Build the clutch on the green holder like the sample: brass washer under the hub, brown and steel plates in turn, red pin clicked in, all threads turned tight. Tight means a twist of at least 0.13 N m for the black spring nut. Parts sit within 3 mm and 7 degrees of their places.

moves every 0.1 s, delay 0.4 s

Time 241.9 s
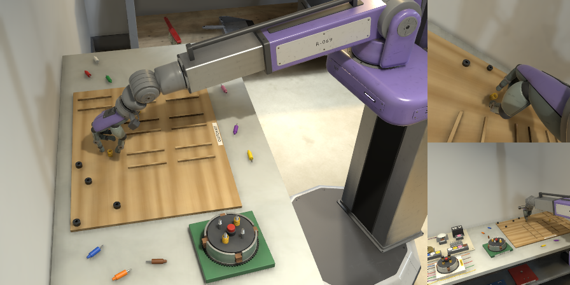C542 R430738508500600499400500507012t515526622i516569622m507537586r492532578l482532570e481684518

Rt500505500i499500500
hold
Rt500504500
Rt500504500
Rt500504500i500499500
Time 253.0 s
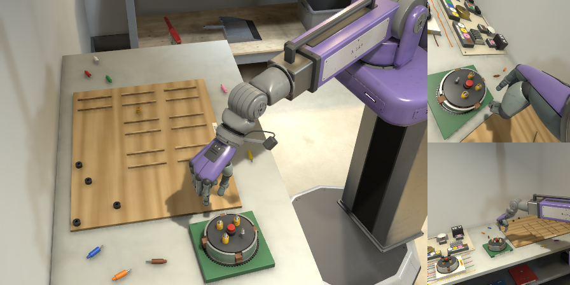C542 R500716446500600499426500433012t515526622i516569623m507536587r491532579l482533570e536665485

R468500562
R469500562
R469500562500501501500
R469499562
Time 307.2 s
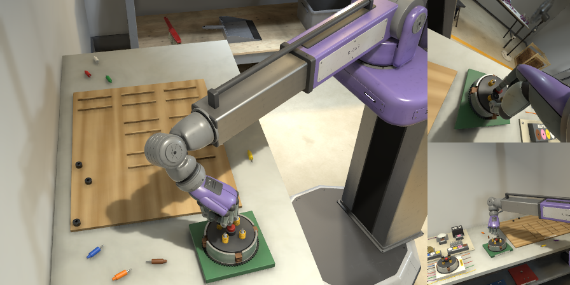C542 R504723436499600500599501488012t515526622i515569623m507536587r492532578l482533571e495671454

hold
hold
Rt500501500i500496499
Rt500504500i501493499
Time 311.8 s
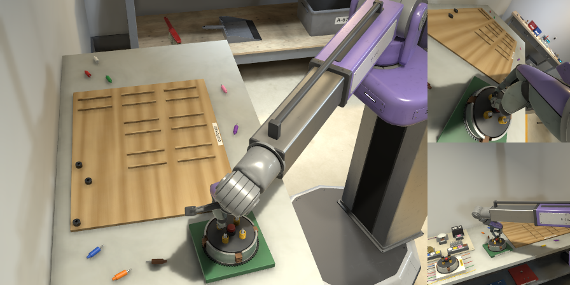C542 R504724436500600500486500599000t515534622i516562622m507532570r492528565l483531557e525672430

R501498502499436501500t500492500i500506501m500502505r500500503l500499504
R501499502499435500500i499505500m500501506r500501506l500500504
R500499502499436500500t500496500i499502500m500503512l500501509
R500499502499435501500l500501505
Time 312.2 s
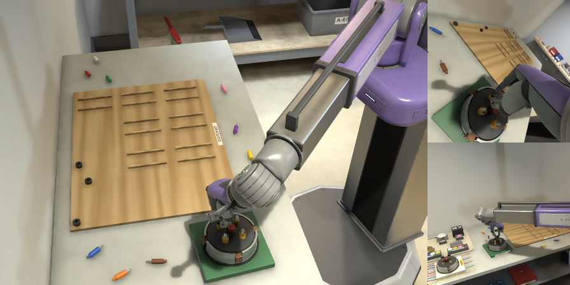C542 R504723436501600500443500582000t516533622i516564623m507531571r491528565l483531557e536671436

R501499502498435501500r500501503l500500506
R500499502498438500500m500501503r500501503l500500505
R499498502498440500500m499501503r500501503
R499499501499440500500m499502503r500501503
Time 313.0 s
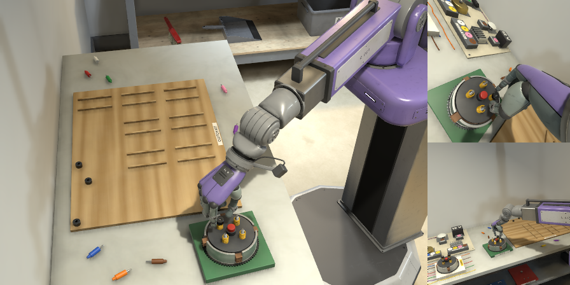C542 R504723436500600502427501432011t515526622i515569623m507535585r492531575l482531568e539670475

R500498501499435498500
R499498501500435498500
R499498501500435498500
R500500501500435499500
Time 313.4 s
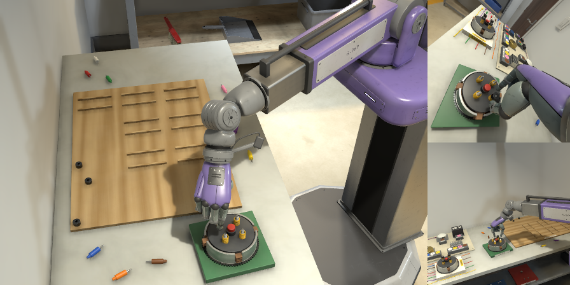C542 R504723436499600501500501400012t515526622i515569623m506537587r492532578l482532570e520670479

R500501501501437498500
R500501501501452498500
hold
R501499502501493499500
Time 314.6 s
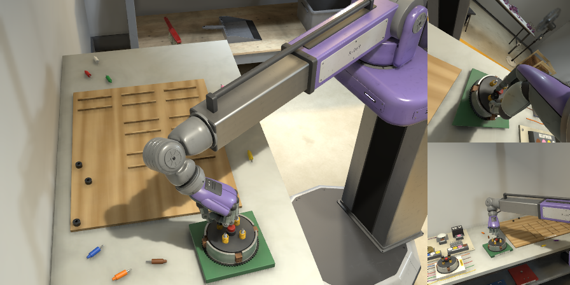C542 R504724436500600500600500494012t515526622i515569623m506537587r492532578l482532570e494672451

R500499502500501500500t500501500i500502501
R501499501500502500500t500499500
R501499501500503500500
R501499501500505500500t500499500i500498500
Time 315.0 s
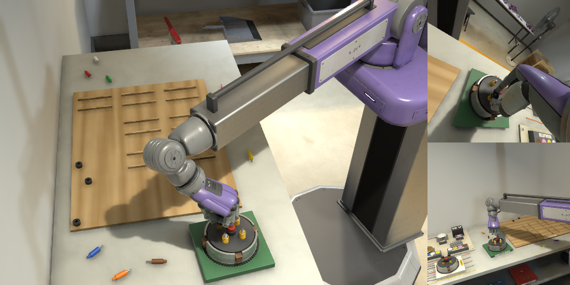C542 R504724436500600500600500493004t515531622i516564622m506537587r492532578l482532570e495672451

R500499502500508500500i500496499
R500499502499516500500i500496499
R500499502499526501500
R500499502500542501500t501506498i500499500m500499499
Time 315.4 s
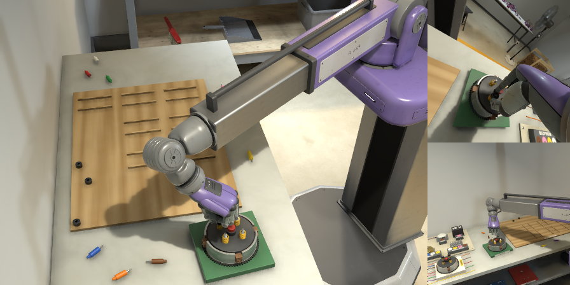C542 R504724436500600500600500490005t515531622i516565623m506537587r492532578l482532570e494672451

R501499502500555500500t502515495i502491498m501498496r500499496l501500497
R501499501499562500500t503523491i503482495l502499496
R501498501499564500500i503481494m501498496r500499496
R501498501499563501500t504521491m500498496r500499496l502500496
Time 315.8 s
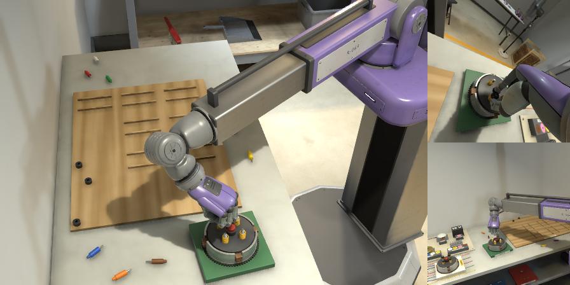C542 R504724436500600500595500470004t515530622i516562622m506537587r492532578l482532570e495672457

R501499501500564501500t504524490i503479493m500498496r500499496l501499496
R501499501500563501500m500499496r500499496l501499496
R501499501499563501500m500499496r500499496l501499496
R501499501499561502500t505524490m500499496r500499496
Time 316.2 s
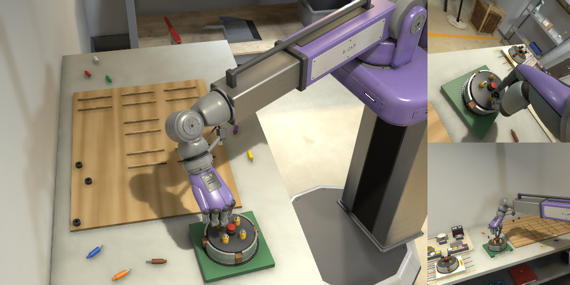C542 R504724436500600501556501417000t514534621i517560622m507535584r492531575l483531567e507672474

R501499501500559502500t506524490m500499496r500499496l501500498
R501499500500559501500m500499496r500499496l500501498
R501499500500560501500
R501499500501562502500i504480493m500500497r500500496l500501499
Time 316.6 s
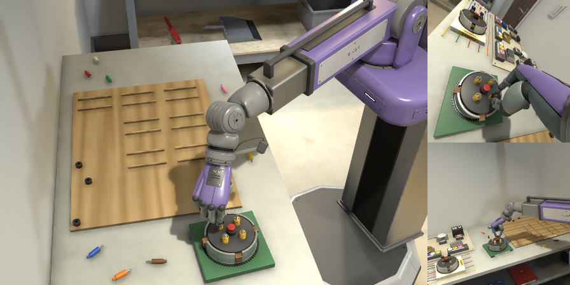C542 R504724436502600501464502407000t513534621i516560622m507533578r492529570l483530561e528671480

R500499501500498500500
hold
Rt510521490i499480492m500501498r499500498l501500500
Rt505523490i498480492
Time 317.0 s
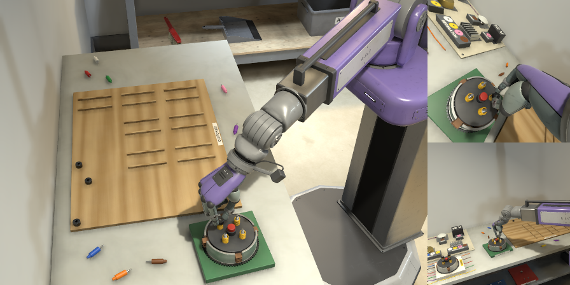C542 R504724436502600499408502460000t513535621i516560622m507532574r492528566l483530558e543671470

Rt502524490i498487494
hold
Rt504525490i501484492l500500501
R495499505501498501500t505520492i502489495m500500502r500501500l500500502
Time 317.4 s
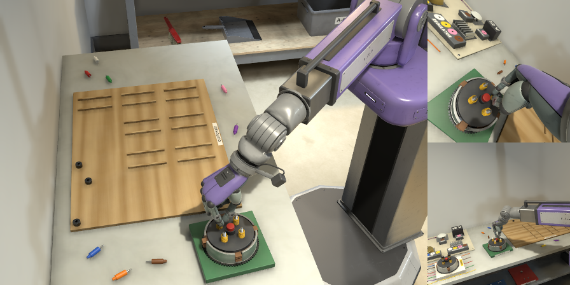C542 R505724436502600499408502460000t515539621i522552620m507532572r492529565l483531557e543671471

R494499505501496503500t503504498i499503501m500500503r500501506l501499505
R494498505501490503500t502489500i498517504m500500511l500501508
R494497505501482502500t501486500i496521504m500502510r499502511l500502511
R495496506501468501500t500486501i496524504m500503509
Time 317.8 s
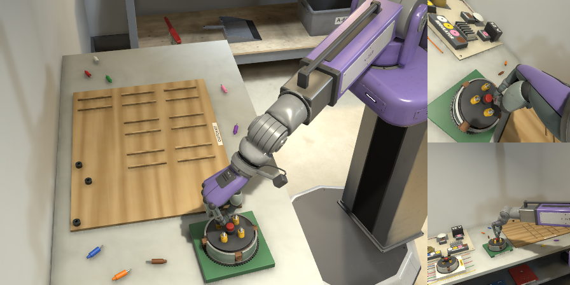C542 R505724435502600499409502459000t513541621i518549619m507533570r492528564l483531557e543671470

R498497504501454500500i496515501m499503508l500501506
R500498501501445500500i499503500r500501502
R500498500500441500500t500500499i501498500m500501503
R500499500499439500500t500501500i501496500
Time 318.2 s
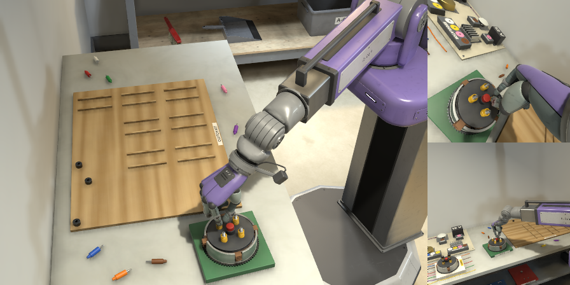C542 R504724435500600499415500447000t516533622i517560622m507533579r492530572l482531564e541671473

R500498500499438499500t500501500
R499498500499438499500
R499498501500438499500
R500499501500439499500
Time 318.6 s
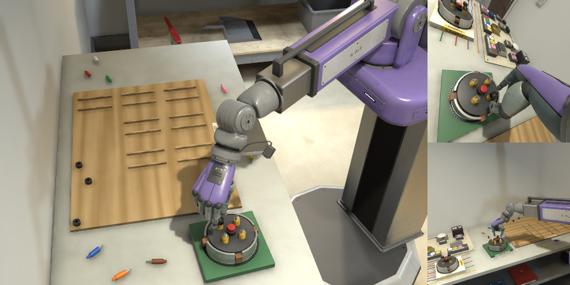C542 R503723436499600501466501406013t515525622i515571623m506536587r491531578l482532570e528670480

R500499501500438499500
R500500501500439499500
R500501501501441499500
R500501501501455499500
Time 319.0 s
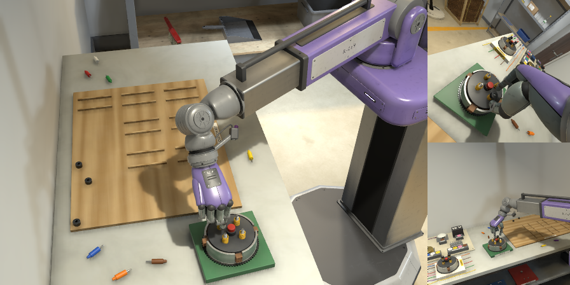C542 R503723436499600500546500411011t515526622i515569623m507536587r491532579l482532570e507671475

R500499500501474499500
R500499501
R501499501501497500500
hold
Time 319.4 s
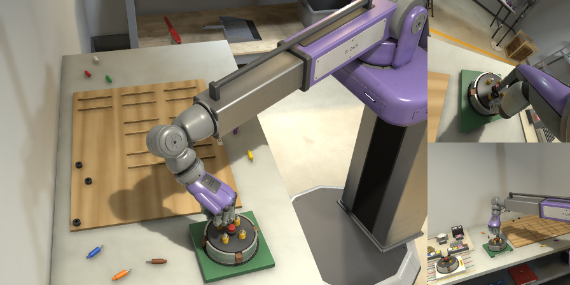C542 R503723436499600499596500471011t515526622i515569623m507536587r491532579l482532570e495671458

hold
hold
Rt500502500i500497500
Rt500505500i501494499
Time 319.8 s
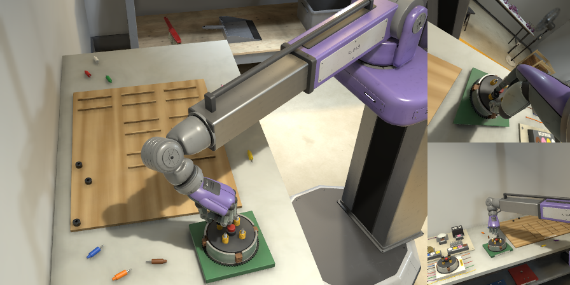C542 R503724436500600500600500494011t515526622i515569623m507536587r491532579l482532570e494672451

R500499502500501500500
Rt500505500i500497500
Rt500505500i499504501
R500498501500501500500
R500498501500502500500t500504500
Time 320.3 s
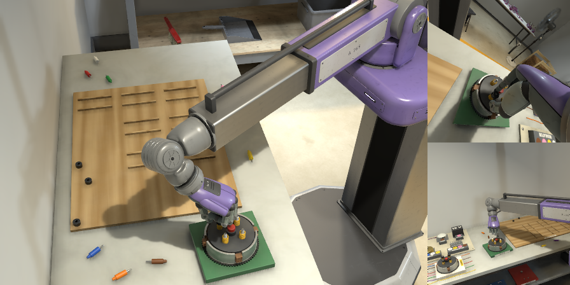C542 R503724436500600500600500494010t515527622i515567623m507536587r491532579l482532570e494672451

R501499501500503500500t500504500i500502500
R501499502499504500500t500505500
R501499502499507500500t500503498i501494499r500500499
R501499501500514500500t501510495i502486497m500499497r500499496l501500498
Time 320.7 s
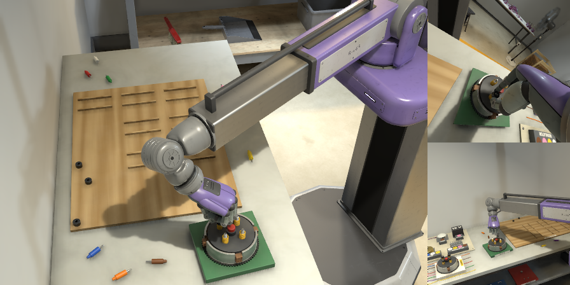C542 R503724436500600500600500493003t515534622i515568623m507536587r491532579l482532570e494672451

R501499501500523500500t502518491i503479495m500498496l501499496
R500499502500539501500t503523489i503477493m500498496r500499496l502499496
R500498502500553501500i503479494m500498496r500499496l502499496
R501498502499562500500m500498496r500499496l502500496
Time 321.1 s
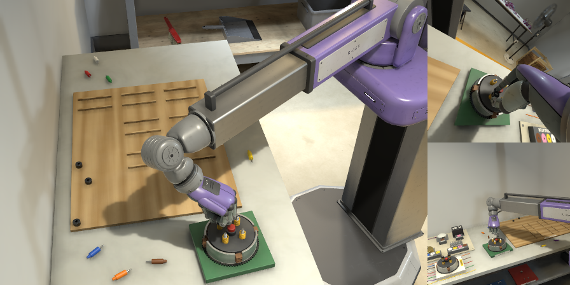C542 R503724436500600500599500489002t515536623i515569623m507536587r491532579l482532570e494672453

R501498502499564500500t506522490m500499496r500499496l501499496
R501499503499564501500t508520491m500499496r500499496l501499496
R503499503500564501500t509522491i504481493m500499496r500499496l500500497
R504499503499564501500t507520492i504480493m500499496r500499496
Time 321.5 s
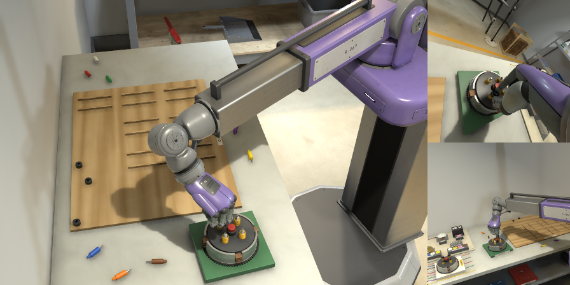C542 R503724436500600501582501443000t513537621i516562622m507534582r492530574l483531565e498671464

R504499503499563501500m500499496r500499496l500501499
R504499503499561501500t508518493i502481492m501499496r500500496l500501498
R504499502500559501500t508519493i504481492m501499496r500500496
R505499501500559501500r500500496
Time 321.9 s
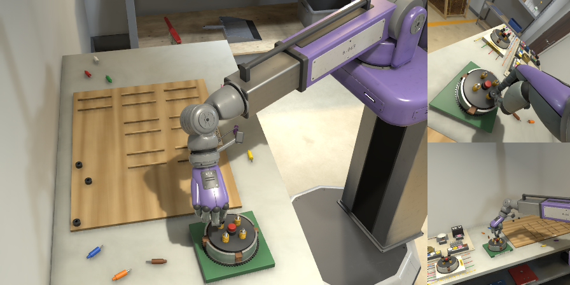C542 R502724436500600501511501401000t510543619i518557621m506535579r492529570l484530560e515671478

R505499501500560501500t506515494i503482491m500498498
R505499501501561501500t507516493i504482491m500498498r500500497
R504499501501563501500
R504499500501564501500t506515494i503481491m501498498
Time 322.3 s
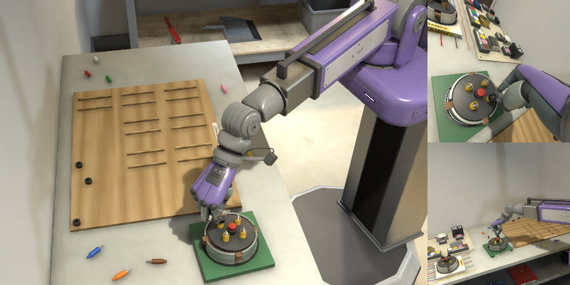C542 R502724436501600500434501425000t512552616i517552620m506538577r492529566l483531557e535671477

R504499501501564501500
R504499501501564500500
R504500500501564499500m501498498
R504500500501564499500
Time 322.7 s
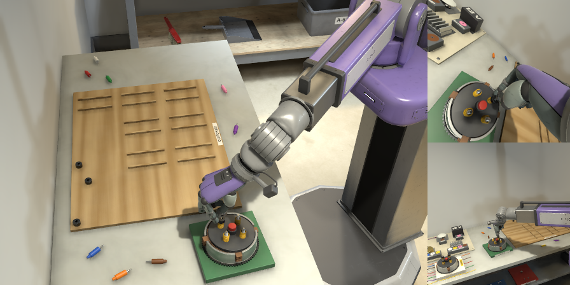C542 R502724436501600500400501497000t512554616i518552620m505539578r492528564l483531556e544671461

R504501499501563499500
R504500498501546499500
R504500497501523499500
Rt507510494
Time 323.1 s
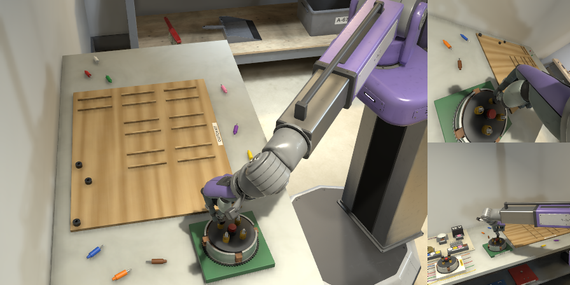C542 R502723436500600499425500566000t511555617i518552620m505539579r492528564l483531556e538671440

hold
hold
R503500498
R502498500t507513495
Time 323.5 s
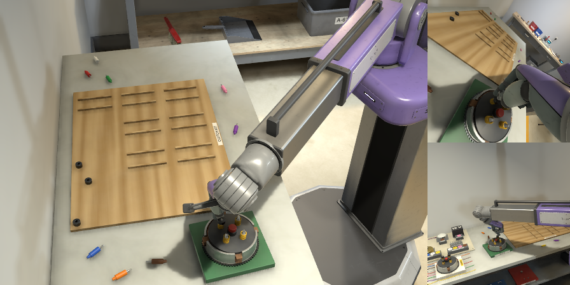C542 R502723437499600500488500599000t511556616i518552620m505539579r492528564l483531556e524671430

R501496501t507511495
R501493501
R501489501
R501487501t508511495i502486493
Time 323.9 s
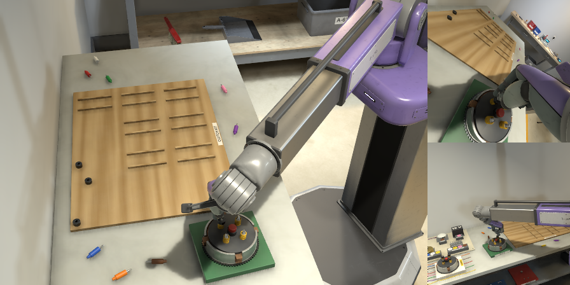C542 R502723437500600500489500599000t510555616i519550619m505539578r492528564l483531556e524671430

Rt507507498i501493497m501498499r500501499l501500502
Rt508510497i502491496m501498500r500501500
R500498501t508512495i502489495
R500499501t505503500i497499499l500500503
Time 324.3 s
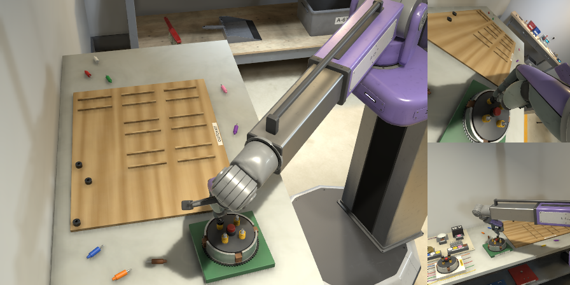C542 R503721437500600500489500599000t509552617i519548618m505539578r492528564l483531556e524669431

Rt502493504i494508503m501497502r499500504l500500506
Rt506495503i498507502m501497505r499501507l500500509
Rt507504499i501500500m501498501r499500500l501500502
Rt506500500i500503501
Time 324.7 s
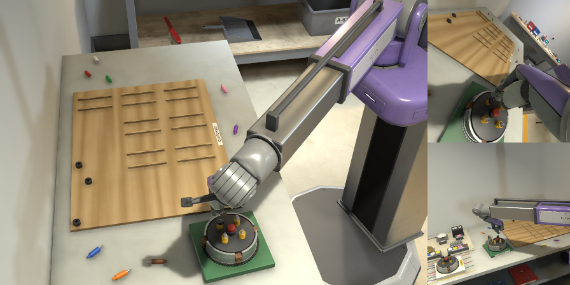C542 R502719437500600500489500599000t511552618i521546618m506539578r492529565l483531557e524668431

Ri500504502m500498501r500499497l500500499
R497494503t504496502i500507503m500498503l500500502
R492488506500498500500t504486503i499516504m500498505r500501503l500501504
R482486513500496500500t504477503i499524505m501499504r500502505l500501505
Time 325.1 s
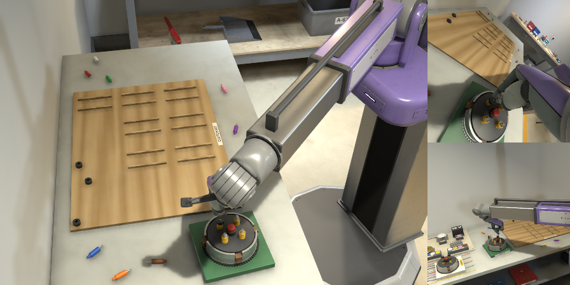C542 R502720437500600500489500599000t509548619i519546618m506539579r492530571l483531563e523668431

R471487519500495500500t503477503i498525505m500499508r500502505
R459491525500493500500t501486500m500500504
R450494529500490500500t501495500i499504500m500500504r500501503l500501502
R445497533500487501500i499500500l500501502
